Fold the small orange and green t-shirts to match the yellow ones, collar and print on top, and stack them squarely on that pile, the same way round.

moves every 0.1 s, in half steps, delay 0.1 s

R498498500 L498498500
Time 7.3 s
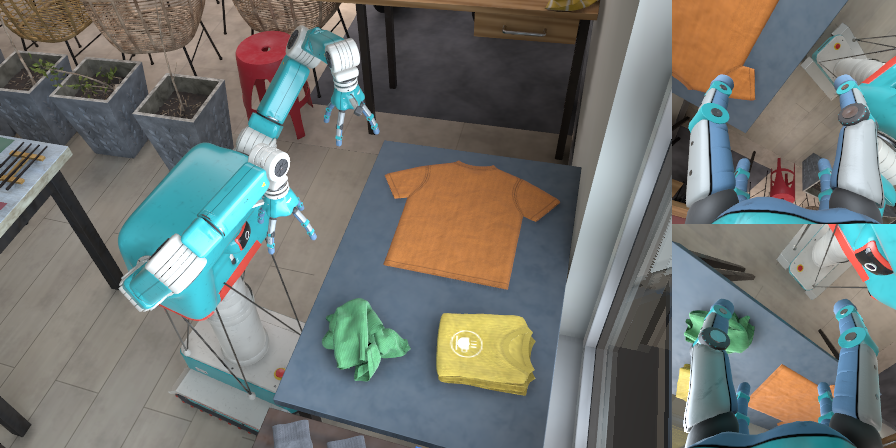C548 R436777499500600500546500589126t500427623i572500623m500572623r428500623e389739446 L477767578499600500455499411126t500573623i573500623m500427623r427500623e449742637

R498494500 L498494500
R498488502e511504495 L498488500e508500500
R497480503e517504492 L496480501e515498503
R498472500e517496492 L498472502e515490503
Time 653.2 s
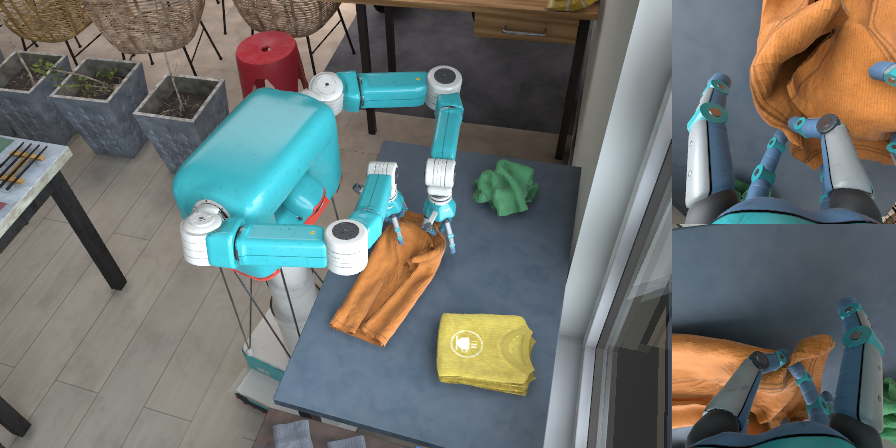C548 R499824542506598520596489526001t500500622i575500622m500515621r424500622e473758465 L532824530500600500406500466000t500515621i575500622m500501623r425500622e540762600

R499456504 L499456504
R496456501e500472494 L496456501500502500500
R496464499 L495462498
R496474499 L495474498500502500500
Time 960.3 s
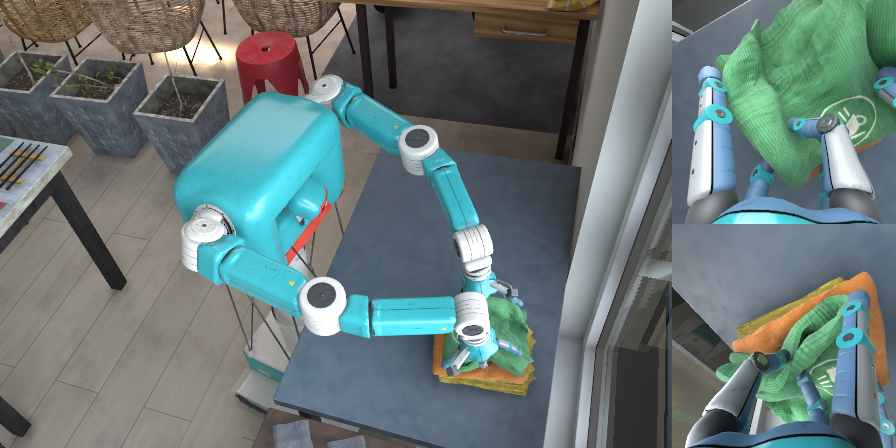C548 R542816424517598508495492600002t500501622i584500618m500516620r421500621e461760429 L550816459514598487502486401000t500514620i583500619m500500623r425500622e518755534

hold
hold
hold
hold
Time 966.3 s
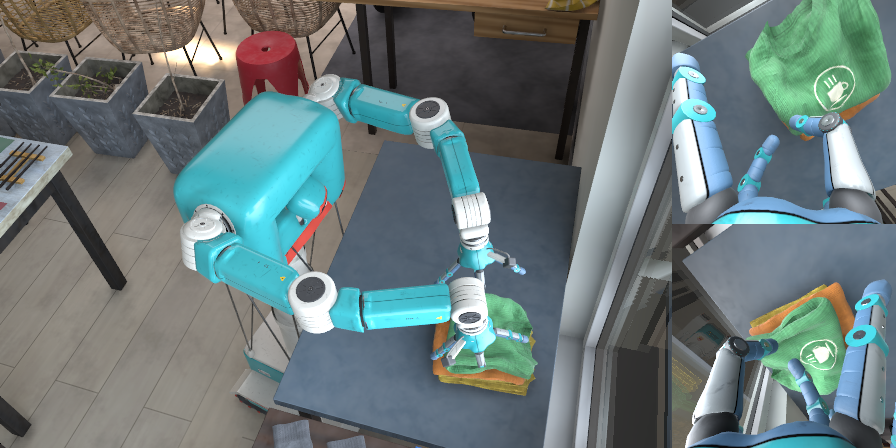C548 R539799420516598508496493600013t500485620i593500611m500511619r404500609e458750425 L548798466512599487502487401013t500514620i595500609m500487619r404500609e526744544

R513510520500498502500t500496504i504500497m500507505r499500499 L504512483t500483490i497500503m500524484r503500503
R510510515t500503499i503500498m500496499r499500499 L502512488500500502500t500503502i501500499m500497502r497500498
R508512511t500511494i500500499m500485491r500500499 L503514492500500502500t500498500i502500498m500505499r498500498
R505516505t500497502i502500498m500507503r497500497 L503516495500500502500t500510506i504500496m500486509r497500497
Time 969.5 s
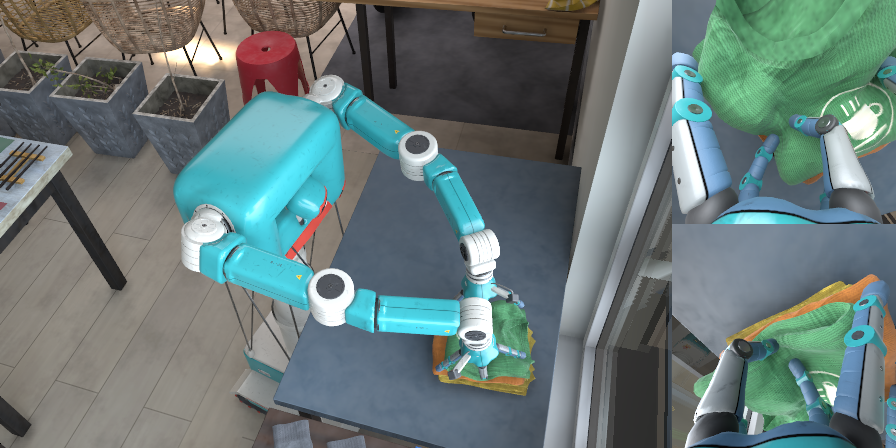C548 R541823425512599509496492600020t500483623i593500611m500517623r408500612e465763436 L548822461504599489503489401020t500517623i596500608m500483623r410500614e518760533

Rm500499500r498500498
hold
hold
Rt500499500
Rr496500497
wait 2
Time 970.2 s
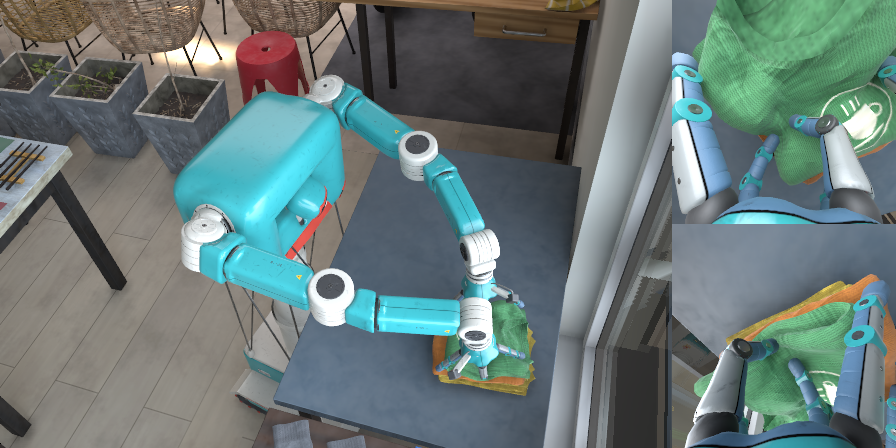C548 R541823425512599509496492600020t500483623i593500611m500516623r410500614e465763436 L548822461504599489503489401020t500517623i596500608m500483623r410500614e518760533

Rm500500501r497500497 Lm500499500
Rr497500497
Rr497500497
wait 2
Rm500501499
hold
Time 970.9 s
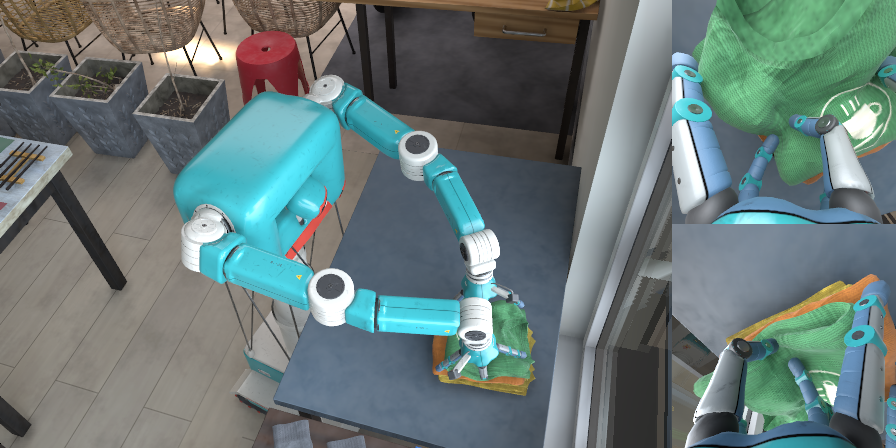C548 R541823425512599509496492600020t500483623i593500611m500517623r407500611e465763436 L548822461504599489503489401021t500517623i596500608m500483623r410500614e518760533

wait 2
Lm500501500
hold
Rt500501500
Rt500502499i503500497m500498499
Rt500505498i502500498m500493497r499500499
Rt500508497i498500501m500489495r502500501
R496496501t500507497i496500503m500490495r504500503 L496494501m500500501
R494492503t500504499i496500503m500494498r505500504 L494490501
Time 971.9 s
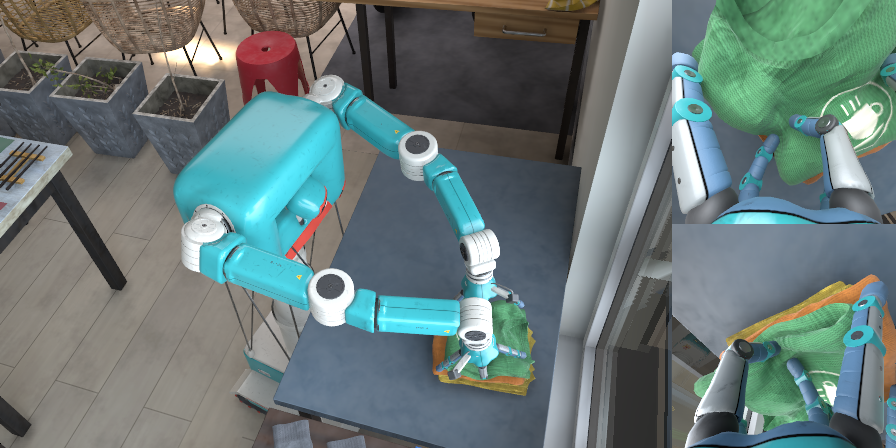C548 R541823425512599509496492600011t500487621i591500613m500512620r408500612e465763436 L548822461504599489503489401020t500517623i596500608m500484623r410500614e518760533

R492484501t500500501i497500502m500500501r503500502 L490486503
R492478501t500498501i500500499m500503502 L488480504
R492472501500498498500t500498501i503500498m500503502r498500499e488482475 L492472503m500500499
R492468501t500498501i506500496m500503502 L492466503
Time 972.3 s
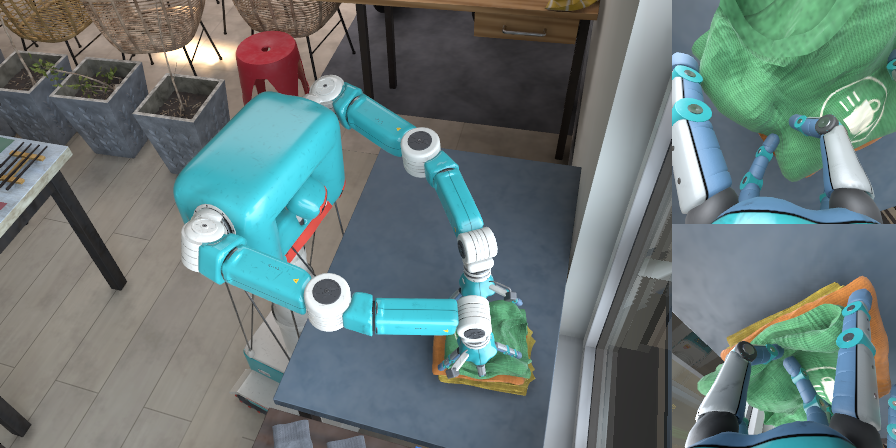C548 R540820425512599509496492600005t500490621i584500618m500509620r414500617e463762433 L547820462504599489503489401020t500517623i596500608m500483624r410500614e520758535

R492464501i507500495 L494462503500500498500
R496462503500500498500t500495502i508500493m500505503r493500495 L494462503
R496462501t500495501m500506502r492500493 L496464503500500498500
R496466499i506500495r494500495 L497466505499500496500
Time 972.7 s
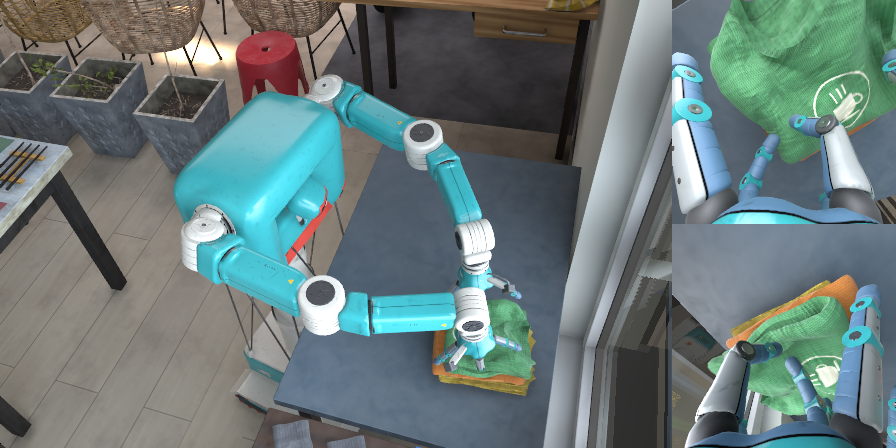C548 R539814426513599508495492600011t500488622i590500614m500512622r411500615e460758428 L545813462505599489503488401020t500517623i596500608m500484623r410500614e521753537

Ri506500495r496500496
R498492500i506500495 L498492502
Ri503500497
Ri501500499
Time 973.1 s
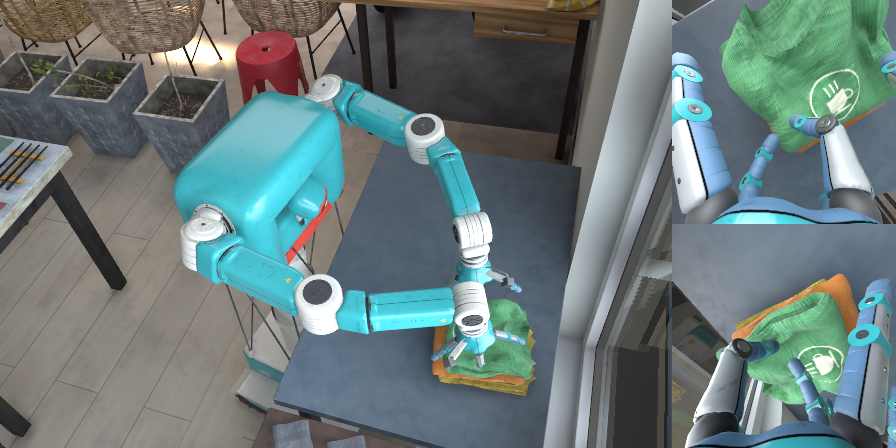C548 R539810425513599508495492600020t500484623i596500609m500517623r405500609e460756427 L545809462506599488502488401020t500517623i596500608m500484623r410500614e522751538

R498496502
hold
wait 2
R497490496t500496501m500503500 L499490504t500503500m500496500
R495482493t500488501m500512500 L499482508500500498500t500512500m500488500
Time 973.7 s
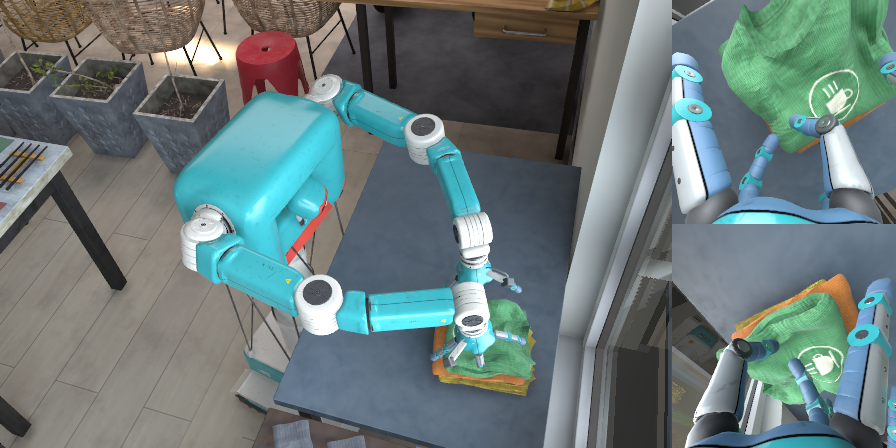C548 R539810425513599508495492600020t500484623i595500610m500517623r404500608e460756427 L545809462506599488502488401020t500517623i596500608m500484623r410500614e522751538

R490474489t500480500m500520500 L498474512t500520500m500480500
R486468486500500498500t500475500m500526500 L496470515500500498500t500525500m500475500
R481462482t500473500m500528500 L493464519499500496500t500526500m500472500
R479458479t500473500m500529500 L489460524499500496500t500527500m500471500
